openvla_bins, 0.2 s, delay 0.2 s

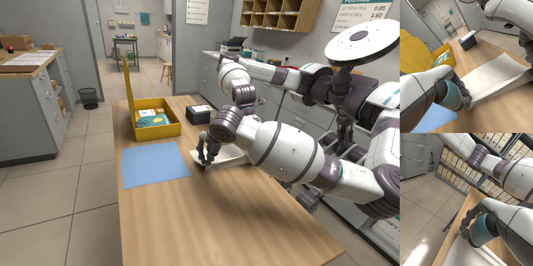R 225 88 795, -8 85 52, 39 51 -77, 0, tips 24 54 151, 36 67 153, 6 65 152. L 34 105 739, -7 86 51, 40 49 -77, 0, tips 20 -52 153, 30 -62 155, 3 -61 153. Base. Camera 525, 7 -85 -52

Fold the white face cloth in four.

128 128 128 128 128 128 0 128 128 128 128 128 128 128 128 128 128 128 128 128 128 128 0 128 128 128 128 128 128 128 128 128 128 128 128
